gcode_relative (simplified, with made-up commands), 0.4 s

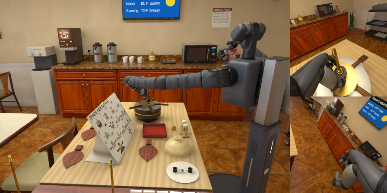R 520 -369 1175, 17 0 -98, 98 0 17, 16, tips 18 25 107, 17 69 108, 7 44 74, -10 40 66, -22 39 60. L 611 358 916, -36 -27 -89, -60 80 0, 25, tips 17 -18 124, 15 -73 125, 7 -45 63, -10 -42 56, -22 -42 51. Base. Camera -645 1157 1437, 81 -50 -32, -53 -85 -1

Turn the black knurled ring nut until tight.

T1 G91 G1 X0.0 Y0.0 Z0.0 A0.0 B0.0 C0.0 S16.5
T2 G91 G1 X0.1 Y1.1 Z1.5 A0.4 B0.0 C13.6 S29.9
T2 M100 (thumb) 1.9 22.0 4.0
T2 M100 (index) -1.6 -20.9 4.0
